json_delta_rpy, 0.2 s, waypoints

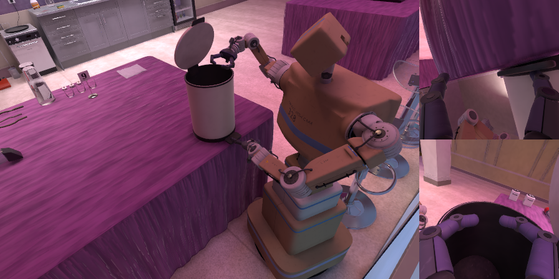R 291 -430 1146, 78 62 -10, 62 -75 23, 29, tips 0 -23 130, 0 23 131. L 224 -267 768, -19 -89 -42, 93 -30 22, 126, tips 0 75 146, 0 -74 147. Camera 695 650 1654, -22 -73 -64, -93 35 -9

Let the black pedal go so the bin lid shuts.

{"right": {"position": {"x": 0.1, "y": 0.1, "z": -0.2}, "thumb": {"thumb_x": 0.0, "thumb_y": -0.5, "thumb_z": 0.9}, "index": {"index_x": 0.0, "index_y": 0.3, "index_z": 0.1}}, "left": {"position": {"x": -0.5, "y": 1.2, "z": -3.2}, "rotation": {"roll": 0.7, "pitch": 0.8, "yaw": 0.0}, "grip": 0.93, "thumb": {"thumb_x": 0.0, "thumb_y": -4.2, "thumb_z": 2.0}}}
